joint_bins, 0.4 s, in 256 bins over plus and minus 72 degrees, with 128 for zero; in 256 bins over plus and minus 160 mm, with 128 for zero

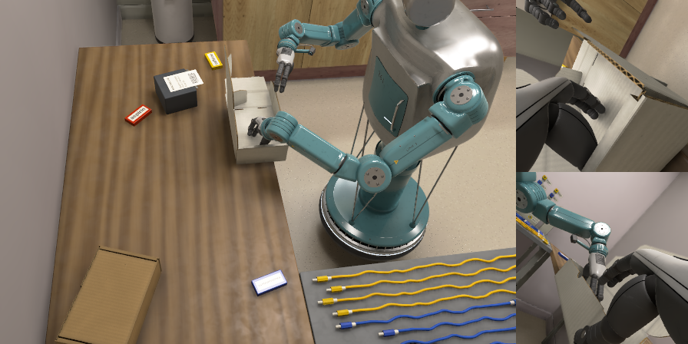R joints 3 33 9 128 91 -55 -47, 442 -174 858, 36 56 -75, 41 62 66, 74, tips 15 4 125, 21 89 126, 4 98 125. L joints 64 9 -44 78 64 -75 -67, 585 -20 798, 34 -10 -93, 24 97 -2, 71, tips 15 -3 124, 20 -88 125, 4 -89 125. Torso joints 188. Base. Camera 976 913 1940, -25 -57 -79, -94 33 6

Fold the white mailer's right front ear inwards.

148 130 122 105 145 116 112 190 128 128 128 128 128 128 128 124 128 128 128 128 128 128 128 128 185 128 127 128 129 127 128 128 128 128 128 128 128 128
